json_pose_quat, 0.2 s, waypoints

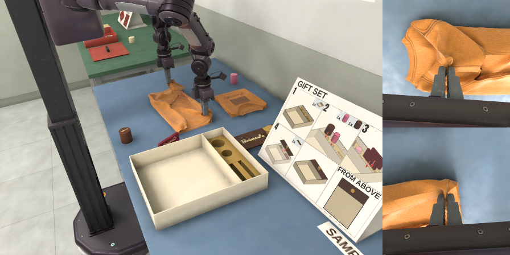R 450 -221 52, 0 0 -100, -1 -100 0, 4. L 394 80 98, 1 -1 -100, 0 -100 1, 3. Base. Camera 23 -1278 706, 27 80 -54, 92 -38 -9
{"right": {"position": [0.450, -0.221, 0.052], "rotation": [0.002, -1.000, 0.007, 0.001], "gripper": 0.004}, "left": {"position": [0.394, 0.080, 0.098], "rotation": [0.003, 1.000, 0.001, 0.003], "gripper": 0.003}, "base": [0.000, 0.000, 0.000]}

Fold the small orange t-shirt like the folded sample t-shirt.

{"right": {"position": [0.447, -0.223, 0.048], "rotation": [0.001, -1.000, -0.010, 0.000], "gripper": 0.003}, "left": {"position": [0.381, 0.079, 0.084], "rotation": [0.003, 1.000, 0.000, 0.003], "gripper": 0.000}}
